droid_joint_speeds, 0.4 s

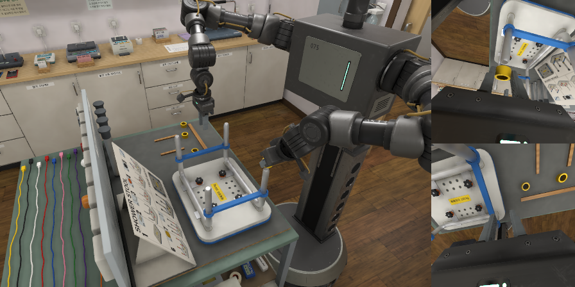R joints 109 38 -124 119 -64 3 -5, 460 -281 238, 0 0 -100, -15 -99 0, 30. L joints 100 36 -110 121 -40 9 -103, 434 81 285, -9 -56 -82, 99 -16 0, 32. Torso joints 852. Base. Camera 937 553 876, -43 -67 -61, -84 54 -1

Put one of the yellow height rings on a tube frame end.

[0.00, 0.01, -0.01, -0.01, 0.01, 0.00, -0.03, 0.73, -0.05, -0.03, -0.01, -0.03, 0.01, -0.03, -0.03, 1.00, 0.000, 0.000, 0.000, 0.000]
